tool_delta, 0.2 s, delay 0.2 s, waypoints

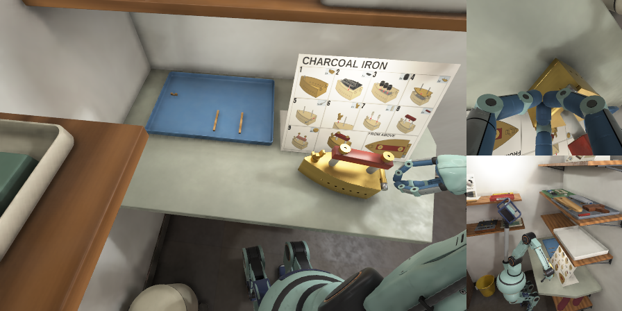R 458 516 225, -51 84 17, -85 -53 7, 2, tips 0 -12 144, 7 3 142, -7 3 143. Base. Head -7 59. Camera 597, 0 86 52, 100 0 0

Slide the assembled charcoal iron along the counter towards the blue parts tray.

R482471537462502514516t500494503i508505504m493505504 B500500500
